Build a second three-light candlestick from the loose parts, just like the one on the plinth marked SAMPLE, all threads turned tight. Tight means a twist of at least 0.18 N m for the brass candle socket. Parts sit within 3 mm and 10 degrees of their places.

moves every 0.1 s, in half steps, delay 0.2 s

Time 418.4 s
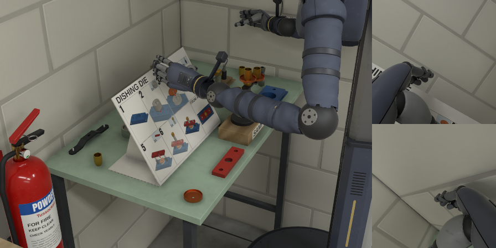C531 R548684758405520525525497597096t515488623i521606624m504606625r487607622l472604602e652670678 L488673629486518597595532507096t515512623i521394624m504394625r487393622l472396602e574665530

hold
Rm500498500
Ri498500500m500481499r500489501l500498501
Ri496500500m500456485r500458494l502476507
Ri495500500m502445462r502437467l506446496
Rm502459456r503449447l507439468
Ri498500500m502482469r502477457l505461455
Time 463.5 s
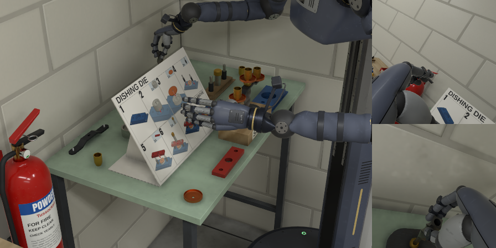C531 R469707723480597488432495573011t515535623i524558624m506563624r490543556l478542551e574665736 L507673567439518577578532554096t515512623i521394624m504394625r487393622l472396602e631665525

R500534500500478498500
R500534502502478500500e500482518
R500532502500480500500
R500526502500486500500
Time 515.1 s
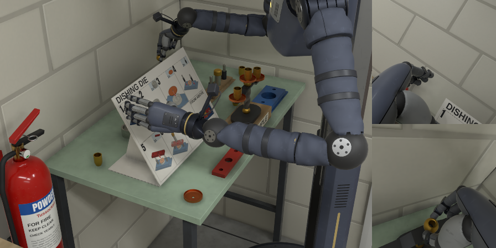C531 R470708724468594490472500596011t515529624i515565625m507545563r490543556l478542551e573672708 L471673568458518589588532535096t515512623i521394624m504394625r487393622l472396602e583665499

R500510500
R500510500
R500512498
R500512498
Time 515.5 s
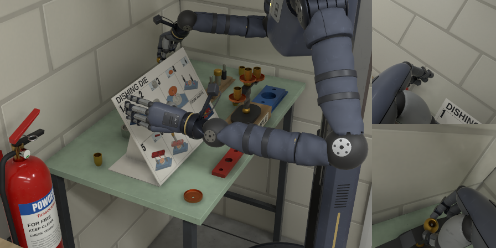C531 R470711724468594490472500596011t515529624i515565625m507545563r490543556l478542551e574673707 L471673568458518589588532535096t515512623i521394624m504394625r487393622l472396602e583665499

R500510500
R500510500
R502510500
R500506500
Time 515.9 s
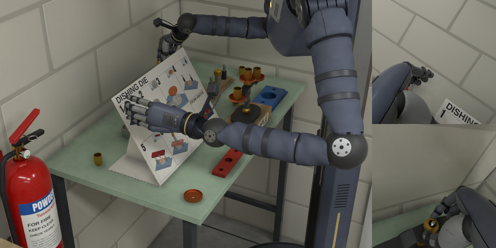C531 R470713724468594490472500596011t515529624i515565625m507545563r490543556l478542551e574673706 L471673568458518589588532535096t515512623i521394624m504394625r487393622l472396602e583665499

hold
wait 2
Rt500506498i501493498
Rt500501500i500500501
Rt500499500i500502500
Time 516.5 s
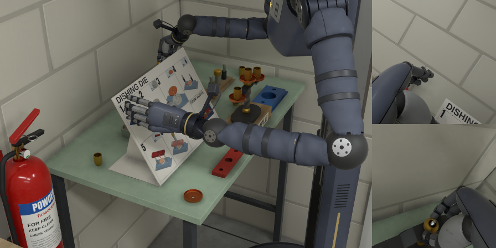C531 R470714724468594490472500596011t516529624i515565625m507545563r490543556l478542551e574673705 L471673568458518589588532535096t515512623i521394624m504394625r487393622l472396602e583665499

Rt500498500i500502500
Rt500499500
hold
Rt500497500i500502500
hold
Rm500499502r500499502l500499501
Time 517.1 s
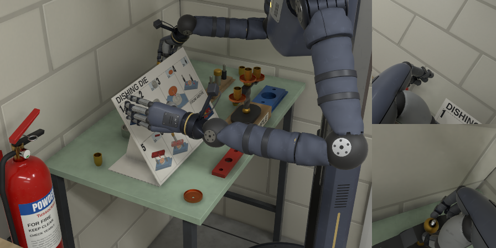C531 R470714724468594490472500596015t515526624i515568625m507545563r490543556l478542551e574673705 L471673568458518589588532535096t515512623i521394624m504394625r487393622l472396602e583665499

Ri500501500m500499506r500497503l501498503
Rt500497500i500503500r500497504l501497504
R502498500i500503500m500500506r500499506l500499505
R506488503t500497500i500503500m500500506
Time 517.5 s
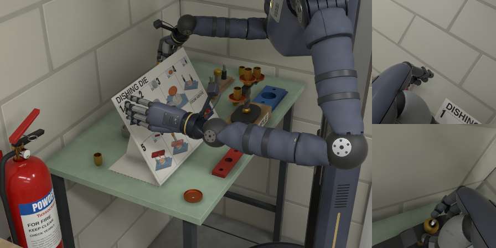C531 R470714724468594490472500596018t515524624i515570625m507544566r490541559l479540553e574673705 L471673568458518589588532535096t515512623i521394624m504394625r487393622l472396602e583665499

R515472509500502498500r500499503l500500503e510490517
R526468519500508498500t500497500i500503500m500500503r500500502e516488518
R538478534500516500500t500497500r500500502l501500502
R543496546500520500500t500495500i500504500
